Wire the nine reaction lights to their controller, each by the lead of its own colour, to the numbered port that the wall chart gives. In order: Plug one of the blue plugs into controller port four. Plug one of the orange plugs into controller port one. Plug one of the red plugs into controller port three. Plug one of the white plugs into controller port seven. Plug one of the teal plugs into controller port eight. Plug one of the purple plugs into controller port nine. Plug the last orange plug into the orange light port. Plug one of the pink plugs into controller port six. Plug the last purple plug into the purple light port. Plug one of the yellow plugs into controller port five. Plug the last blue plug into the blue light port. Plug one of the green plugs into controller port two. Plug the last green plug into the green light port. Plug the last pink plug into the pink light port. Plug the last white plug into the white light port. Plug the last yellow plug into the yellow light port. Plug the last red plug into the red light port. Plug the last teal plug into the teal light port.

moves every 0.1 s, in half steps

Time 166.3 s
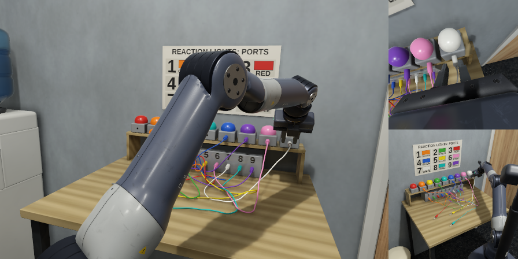C511 R580553456520573565596500471026e506502360

R426476463500468500500
R403488469500456500500
R391498473500448500500
R388504473500444500500
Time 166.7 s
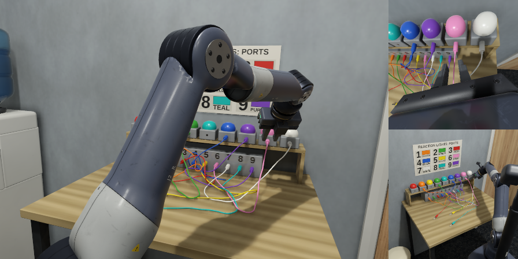C511 R561550449500573568600500501026e499495352

R386508472500444500500
R388512473499446502500
R388520473499450502500
R392526474499454502500
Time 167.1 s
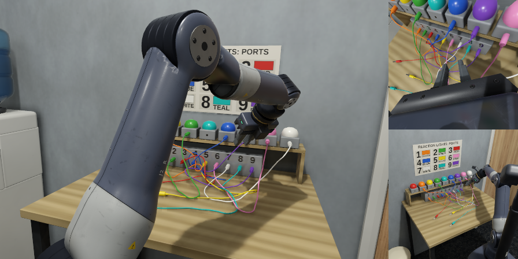C511 R534553443471573562591500543026e493491349

R397528475495452497500
R400534474488450492500
R404538475485452490500
R404542475488452489500
